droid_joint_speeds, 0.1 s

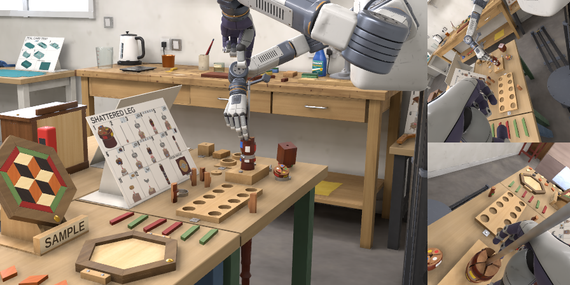R joints 61 64 -85 88 115 -61 -70, 453 -311 141, -18 -4 -98, 13 99 -6, 54, tips 9 1 124, 27 81 126, 7 60 126, -10 42 60, -21 40 54. L joints 59 79 -39 109 -56 92 123, 400 331 434, 0 0 -100, 3 100 0, 23, tips 16 -21 107, 17 -73 108, 6 -44 74, -10 -40 66, -21 -39 59. Torso joints 818. Base. Camera 280 1686 587, 14 -96 -23, -99 -14 0

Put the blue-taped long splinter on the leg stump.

[-0.02, -0.01, 0.00, -0.05, 0.01, 0.00, -0.05, 0.44, 0.000, 0.000, 0.000, 0.000, 0.000, 0.000, 0.000, 0.000, 0.000, 0.000, 0.000, 0.000, 0.000, 0.000, 0.000, 0.00, 0.00, 0.00, 0.00, 0.00, 0.00, 0.00, 0.77, 0.000, 0.000, 0.000, 0.000, 0.000, 0.000, 0.000, 0.000, 0.000, 0.000, 0.000, 0.000, 0.000, 0.000, 0.000, 0.000, 0.000, 0.000, 0.00]
